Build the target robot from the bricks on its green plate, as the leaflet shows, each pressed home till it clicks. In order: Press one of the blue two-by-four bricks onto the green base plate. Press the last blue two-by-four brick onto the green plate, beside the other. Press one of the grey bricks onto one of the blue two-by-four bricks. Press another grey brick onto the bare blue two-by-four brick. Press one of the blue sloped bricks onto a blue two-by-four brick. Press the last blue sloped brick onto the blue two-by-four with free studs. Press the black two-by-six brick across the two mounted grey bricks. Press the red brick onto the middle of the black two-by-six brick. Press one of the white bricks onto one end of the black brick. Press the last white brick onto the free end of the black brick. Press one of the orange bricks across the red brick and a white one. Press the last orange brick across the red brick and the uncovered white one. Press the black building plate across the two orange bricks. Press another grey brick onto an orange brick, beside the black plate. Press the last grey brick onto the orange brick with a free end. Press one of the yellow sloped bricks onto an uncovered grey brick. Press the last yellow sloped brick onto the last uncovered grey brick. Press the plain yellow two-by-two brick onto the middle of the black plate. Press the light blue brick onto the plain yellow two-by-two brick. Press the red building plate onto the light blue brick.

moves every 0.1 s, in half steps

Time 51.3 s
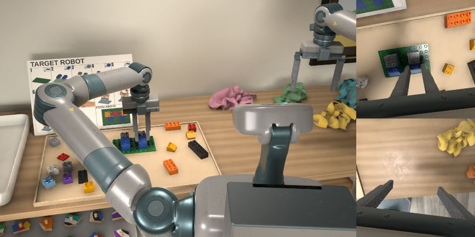C531 R621653551500600500600500497128e660600477 L468704544500600500598500520030e416629476

hold
L501510498
L499504497
L499502497
hold
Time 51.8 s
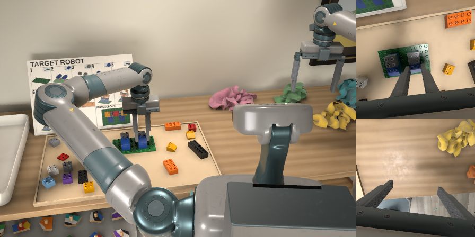C531 R621653551500600500600500497128e659600477 L468704544500600500598500520030e416630477

hold
L501500498500500500516
L501494498
L502478496
L506458496500498500500e509480500
L534446493500492500500e525468509
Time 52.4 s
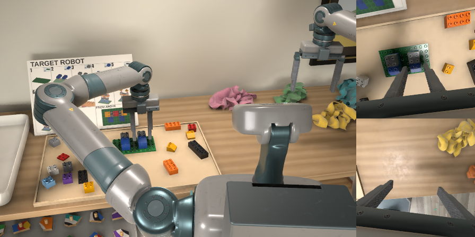C531 R621653551500600500600500497128e660600476 L468702544500600500598500520046e416629476

L569446492500486500500e541458521
L610464488500480500500e561460540
L642486487500476500500e579464555
L658506485500474500500e592470563
L663518483500474500500e601474567
